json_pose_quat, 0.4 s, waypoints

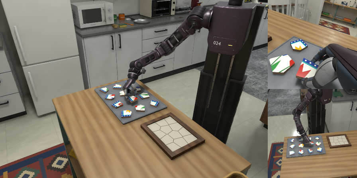R 358 -378 44, 18 45 -87, 93 -38 0, 25, tips 13 13 105, 13 64 105, 5 37 56, -8 33 51, -17 33 46. Base. Camera 1174 198 683, -71 -49 -50, -56 83 -2
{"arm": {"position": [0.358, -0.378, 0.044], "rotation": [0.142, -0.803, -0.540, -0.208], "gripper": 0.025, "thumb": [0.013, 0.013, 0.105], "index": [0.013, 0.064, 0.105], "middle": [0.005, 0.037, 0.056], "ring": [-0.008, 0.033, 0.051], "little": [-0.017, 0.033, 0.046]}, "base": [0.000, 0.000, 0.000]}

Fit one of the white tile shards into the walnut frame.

{"arm": {"position": [0.432, -0.291, 0.058], "rotation": [0.143, -0.799, -0.545, -0.208], "gripper": 0.010, "thumb": [0.014, 0.022, 0.103], "index": [0.014, 0.054, 0.103], "middle": [0.005, 0.037, 0.054], "ring": [-0.008, 0.033, 0.049], "little": [-0.018, 0.033, 0.044]}}
